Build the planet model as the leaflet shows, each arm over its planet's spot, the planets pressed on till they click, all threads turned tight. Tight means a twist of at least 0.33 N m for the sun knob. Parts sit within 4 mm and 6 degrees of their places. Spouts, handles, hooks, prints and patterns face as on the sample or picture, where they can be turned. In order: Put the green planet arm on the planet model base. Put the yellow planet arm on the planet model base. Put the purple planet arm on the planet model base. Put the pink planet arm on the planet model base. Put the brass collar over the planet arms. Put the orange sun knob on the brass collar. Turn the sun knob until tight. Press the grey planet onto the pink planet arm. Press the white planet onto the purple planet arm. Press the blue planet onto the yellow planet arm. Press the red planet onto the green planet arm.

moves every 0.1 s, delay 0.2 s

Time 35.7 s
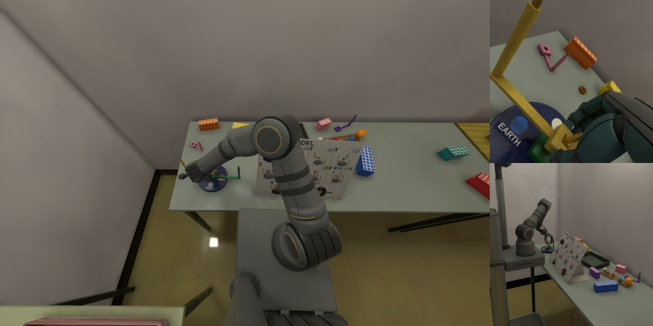C558 R458669344502600499507501600025t513519604i518557605m503557606e516568311

hold
R501503500
hold
hold
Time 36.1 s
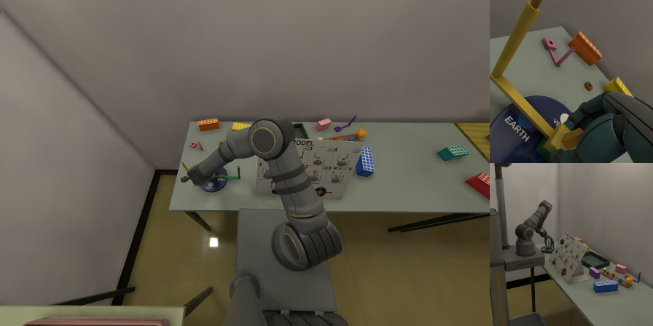C558 R458674344502600499507501600025t513519604i518557605m503557606e514572313

R502500501t500516496i500491498m501494498
R502500501500499500500t500505499i500497499m500498499
Rt500499500i500501500m500501500
R501500500t500499500i500501500
R501497500t500499500i500502500m500502500
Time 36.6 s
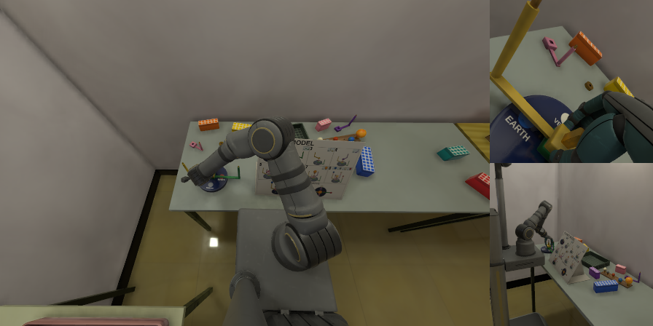C558 R458674344502600499506501600026t513519604i518557605m503557606e514572313

R501493500t500498500i500502500m500503500
R501484500t500495500i500506500m500507500
R502475501t500494500i500507500m500508500
R505463504t500496500m500506499
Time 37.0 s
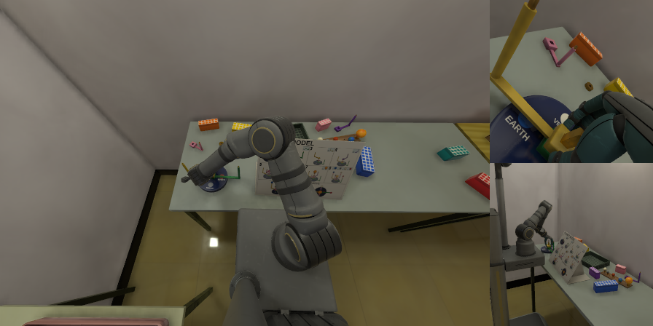C558 R458674344502600499506501600031t513516605i518560605m503560606e515571313

R510455508
R519453516
R529457524500499501500m501500500
R538468533e534480486
